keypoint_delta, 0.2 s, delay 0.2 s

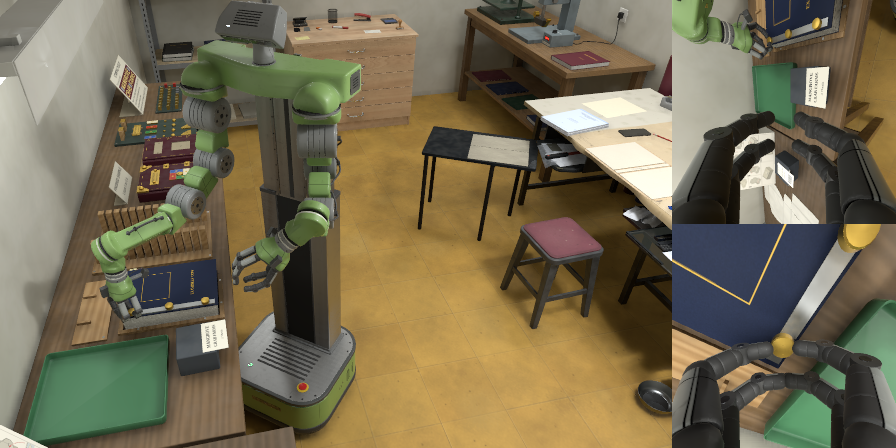R -639 1159 1150, -4 100 -4, 69 0 -72, 18, tips 18 -18 131, 18 16 131, -18 6 128, -18 -5 127. L -251 930 1049, -73 67 -13, 66 75 12, 20, tips 18 18 147, 18 -18 146, -18 -18 146, -18 18 147. Base. Camera 1208, -1 58 81, 100 1 0

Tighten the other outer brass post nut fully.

R496502512527499506467499515t500510495i500481489m500490494r500508495 L499500501498496498504503500t500500500i500501501m500501501r500500500 B500500500
